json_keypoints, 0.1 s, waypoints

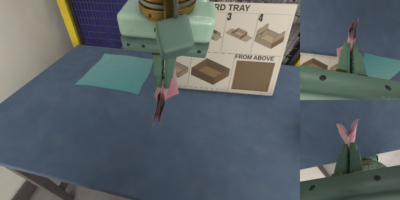R 571 36 213, -16 0 -99, -2 -100 0, 3. L 475 39 213, 18 -1 -98, 3 100 -1, 3. Base. Head 12 44. Camera 255 17 374, 70 15 -70, 21 -98 0
{"right": {"points": [590.4, 36.3, 331.9, 571.7, 47.7, 213.3, 571.2, 24.9, 213.4]}, "left": {"points": [452.9, 40.1, 331.3, 474.9, 50.4, 213.2, 474.2, 27.0, 213.4]}, "base": [0.0, 0.0, 0.000], "head": [0.211, 0.769]}

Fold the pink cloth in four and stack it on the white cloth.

{"right": {"points": [591.4, 35.7, 330.7, 572.2, 48.6, 212.2, 571.7, 23.0, 212.3]}, "left": {"points": [451.3, 38.4, 331.0, 473.3, 47.5, 212.9, 473.0, 27.5, 213.0]}, "base": [0.0, -126.1, -0.004], "head": [0.204, 0.768]}
